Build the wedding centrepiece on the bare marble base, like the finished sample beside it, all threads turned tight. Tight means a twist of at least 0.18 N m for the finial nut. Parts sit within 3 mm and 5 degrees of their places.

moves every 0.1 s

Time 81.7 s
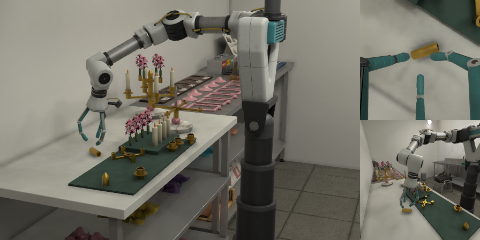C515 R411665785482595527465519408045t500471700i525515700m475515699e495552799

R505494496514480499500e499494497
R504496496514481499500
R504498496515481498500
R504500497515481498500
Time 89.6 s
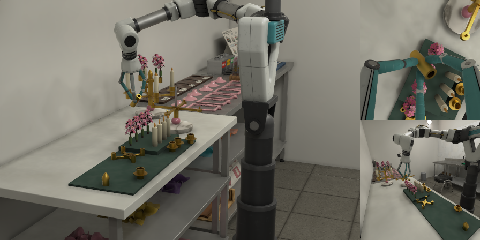C515 R449634829505593536591510460017t500489698i515509699m486508699e523533832

R539477549491488482500
R540477549490488483500
R540477550490488483500e524497514
R540478550489488483500
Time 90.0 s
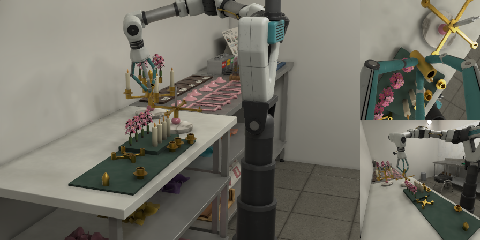C515 R463627845520594527595487473017t500489698i515509699m486508699e534532839

R539478549488488483500
R538479547488488483500
R536481545488489484500
R533484541487489484500
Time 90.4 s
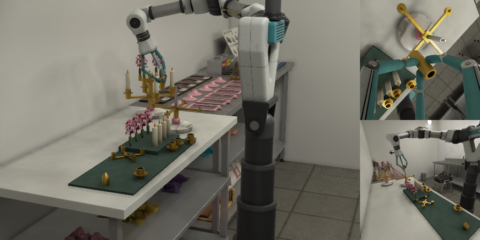C515 R478619863537592516593464491017t500489698i515509699m486508699e539532842

R529486536486489485500
R526489532488490486500
R524491529491492490500
R521496524494495493500
